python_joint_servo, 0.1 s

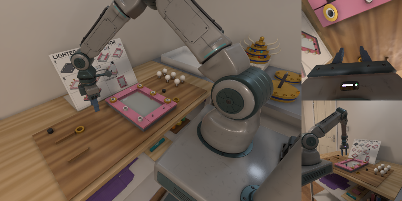R joints 10 50 34 96 -37 45 -31, 590 130 82, 0 0 -100, -95 31 0, 50. Torso joints 540. Base. Camera 19 410 534, 52 -62 -59, -77 -64 0
arm.servo_j([0.171, 0.877, 0.591, 1.675, -0.646, 0.788, -0.538])
arm.gripper.move(0.050)
torso.move(0.540)
base.move(0.000, 0.000, 0.000)

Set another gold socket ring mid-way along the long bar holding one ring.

arm.servo_j([0.070, 0.898, 0.604, 1.640, -0.658, 0.811, -0.533])
arm.gripper.move(0.053)
